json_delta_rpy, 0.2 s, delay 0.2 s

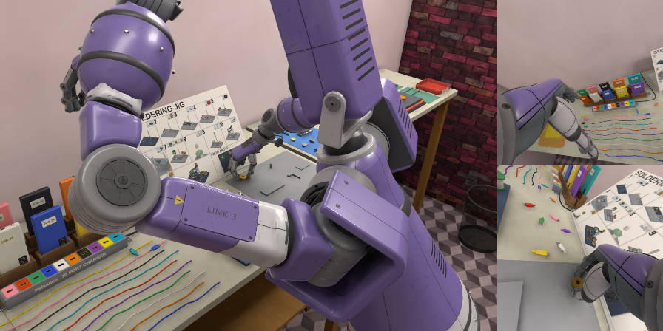R 451 -544 16, 0 0 -100, 87 50 0, 20, tips 15 28 125, 24 64 125, 6 61 126, -10 40 66. L 465 110 540, 0 0 -100, -100 0 0, 96, tips 15 12 123, 21 -106 124, 4 -106 125, -13 -107 122. Base. Camera -5 725 877, 28 -81 -52, -94 -34 3

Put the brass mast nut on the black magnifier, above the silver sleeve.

{"right": {"position": {"x": -2.3, "y": 5.9, "z": 17.8}, "rotation": {"roll": 0.1, "pitch": 0.0, "yaw": 1.0}, "grip": 0.03, "index": {"index_x": -0.6, "index_y": -1.2, "index_z": -0.1}, "middle": {"middle_x": 0.0, "middle_y": -1.3, "middle_z": -0.6}, "ring": {"ring_x": 0.0, "ring_y": 0.1, "ring_z": -2.4}}}
